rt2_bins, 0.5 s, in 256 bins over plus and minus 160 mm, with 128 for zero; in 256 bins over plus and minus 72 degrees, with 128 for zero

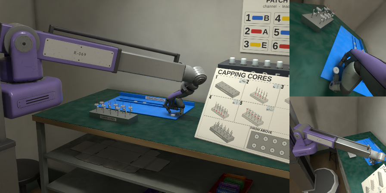R 714 -209 810, -1 0 -100, 4 100 0, 11, tips 18 26 104, 18 69 105, 6 36 86, -9 31 79, -18 32 70. Base. Camera -695 -1067 1341, 78 57 -26, 59 -81 0

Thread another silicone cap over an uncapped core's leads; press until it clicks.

0 128 130 129 128 128 128 225 128 128 128 128 128 128 128 128 128 128 128 128 128 128 128 128 128 128
